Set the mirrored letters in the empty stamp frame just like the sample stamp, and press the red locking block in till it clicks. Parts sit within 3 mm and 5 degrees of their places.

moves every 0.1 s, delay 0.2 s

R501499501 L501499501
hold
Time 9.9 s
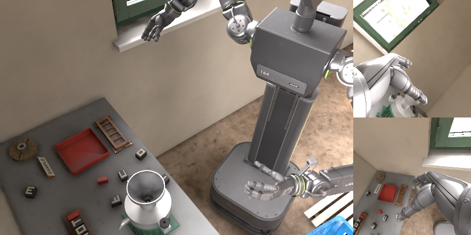C548 R477681513461566436448542574081t513490603i518589604m503590605r489590602l476588586e539641591 L555704381412484545540527588081t513510603i518411604m503411605r489410602l476412586e672725408

Li501500500r500509501l500502501
Lm501500500r500536496l502520506
Li502500500m502500500r502554473l505545497
Lr502545457l506552473
Lr502521461l504534460
hold
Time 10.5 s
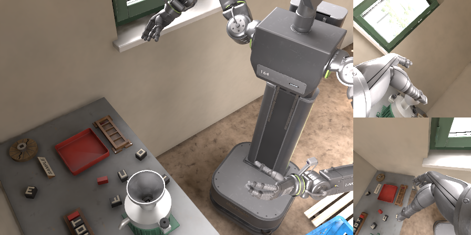C548 R477681513461566436448542574081t513490603i518589604m503590605r489590602l476588586e540641591 L555704381412484545540527588081t513510603i519411604m504411605r489446597l478434591e672724408

Ll500500487
Li500501500r500500496l500499495
R506501495 L496504504499500498500t500494501i500509501m500506500
R513502487 L489511508499500495500t500489501i500514501m500512500
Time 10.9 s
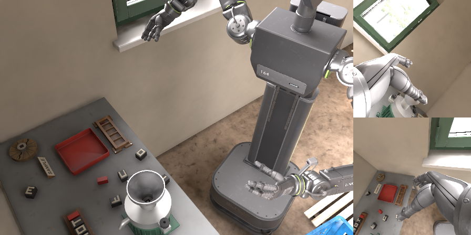C548 R477681513461566436448542574081t513490603i518589604m503590605r489590602l476588586e540641591 L555704381412484545540527588081t513511603i520411604m505411605r491467558l482468552e672724408

R523503474 L479521515498500490500t500488501m500512500
R533504462 L469530521496500484500t500494500i500505500m500506500
R539505454e482471463 L462536526494501480500t500495500i500502500m500505500
R533504460 L460539528493501477500t500493500i500504500
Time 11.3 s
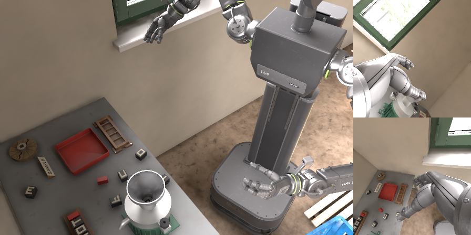C548 R480681509461566436448541574081t513490603i518589604m503590605r489590602l476588586e538639588 L552707384411489545541525587066t513501605i520424605m505421605r491467556l482467550e670726408

R521502476 L468531523494501481500t501481500i500510500m500509499r500500498l500500498
L482518515t500495500i500502500m500502500r500499500l501500500
Lt500504500i500497500m500499500
Ll500500501
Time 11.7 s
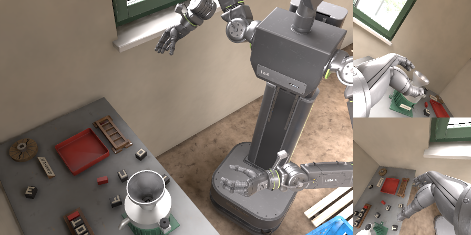C548 R491683495460566436448541575081t513490603i518589604m503590605r489590602l476588586e533630577 L539721392412513546547521586051t513492605i520429605m505427605r491467555l482467549e661727406

hold
L501500500
hold
hold
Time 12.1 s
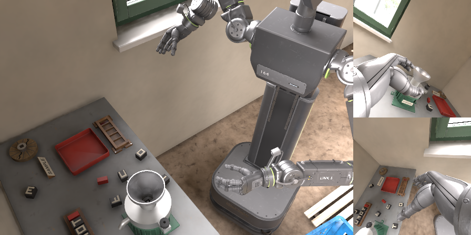C548 R491683495461566436448542574081t513490603i518589604m503590605r489590602l476588586e533630577 L537723394413518546549520585056t513495605i520426605m505426605r492466556l482467550e660727406

hold
R502499502
L502499501
hold
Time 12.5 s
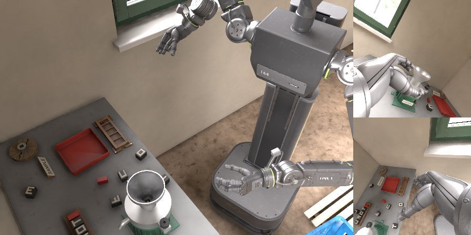C548 R491683495461566436448542574081t513490603i518589604m503590605r489590602l476588586e533630577 L537723394413518546549520585057t513495605i520426605m505426605r491466556l482467550e660727406

L501499501
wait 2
R505498492501498500500 L494506505499501497500
R510497483502496500500 L486513511498501493500
R516494470504492501500 L476523517496501488500
R520493460505487502500e487483465 L468531522494502483500
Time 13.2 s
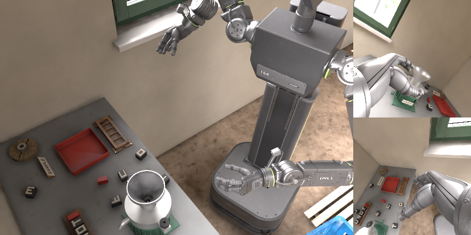C548 R492683495461566436447541574081t513490603i518589604m503590605r489590602l476588586e533630577 L537723394413518546549520585057t513495605i520426605m505426605r491466556l482467550e659727406

R523492454506484502500e484484460 L463535525492502480500
R525492452507483502500e488484457 L461536527491503479500
R525491451507483502500e488486455 L461536528491503478500
R525491452506483502500e489489455 L462536528490503478500
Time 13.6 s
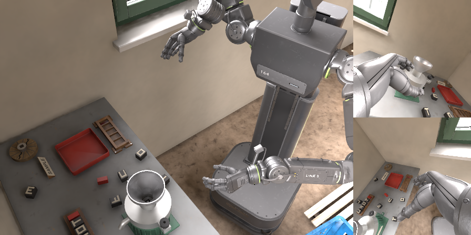C548 R498681482468569435438536570081t513490603i518589604m503590605r489590602l476588586e530624566 L527733401419535546554516583057t513495605i520426605m505426605r491466556l482467550e649727405

R523492457505485502500e492491461 L462535527490503479500
R519494465504488502500e494494467 L461536527489504479500
R514495475502492502500e494498476 L461536527489504479500
R510496484501495501500e493501484 L461535527489505479500
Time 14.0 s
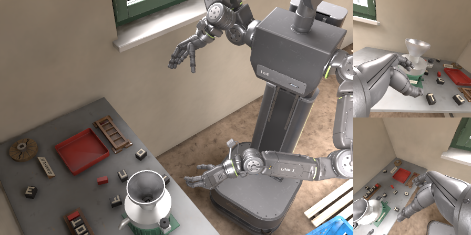C548 R506678466478574436425529560081t513490603i518589604m503590605r489590602l476588586e526619551 L513747410432559543560511579057t513495605i520426605m505426605r491466556l482467550e633725405

Re494502491 L462535527488505480500
L462535527488505481500
R502499500 L466531525489504483500
L471526521491504486500
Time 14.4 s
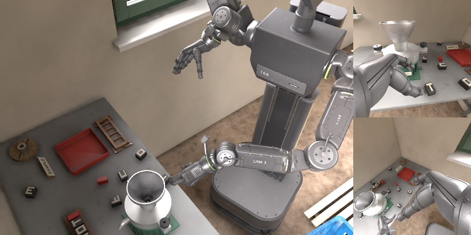C548 R510677459481575437421526555081t513490603i518589604m503590605r489590602l476588586e525619544 L500761418452579538567505574057t513495605i520426605m505426605r491466556l482467550e612721411

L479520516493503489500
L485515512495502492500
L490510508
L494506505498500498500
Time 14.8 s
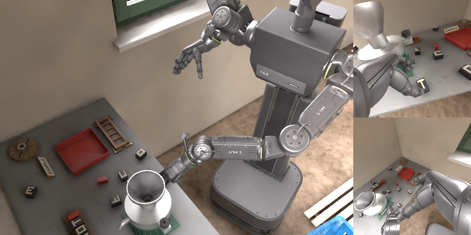C548 R510677459481575437421526555081t513490603i518589604m503590605r489590602l476588586e525619544 L490771426469590531571501571057t513495605i520426605m505426605r491466556l482467550e595718423

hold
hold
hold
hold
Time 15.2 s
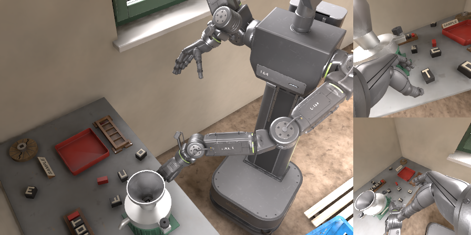C548 R510677459481575437421526555081t513490603i518589604m503590605r489590602l476588586e525619544 L487774428473592528571499570057t513495605i520426605m505426605r491466556l482467550e590717430

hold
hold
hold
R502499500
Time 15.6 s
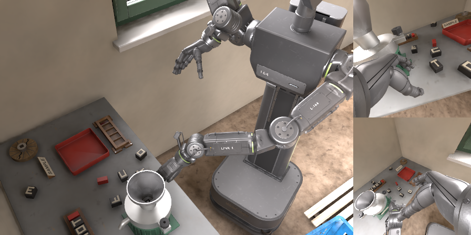C548 R510677459481575437421526555081t513490603i518589604m503590605r489590602l476588586e525619544 L487774428473592528571500570057t513495605i520426605m505426605r491466556l482467550e590717430

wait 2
B502497498
B507490491
L501499501 B514479481
B521467472
B526458465
